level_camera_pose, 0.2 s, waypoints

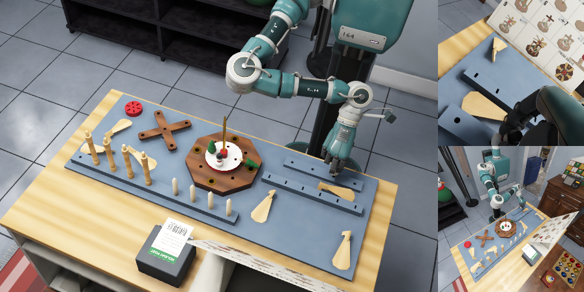R 357 1079 804, -3 100 -1, -41 -3 -91, 7, tips 16 34 124, 23 54 125, 7 59 126, -10 40 63, -21 39 57. Base. Camera 1948, 1 78 63, 100 -1 0
R589770451497600499459497409007t500500500i500500500m500500500r500500500l500500500 B500500500

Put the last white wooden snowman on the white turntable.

R583766456497600499449498414000t501508497i499495499m499492497r500500498l501500498
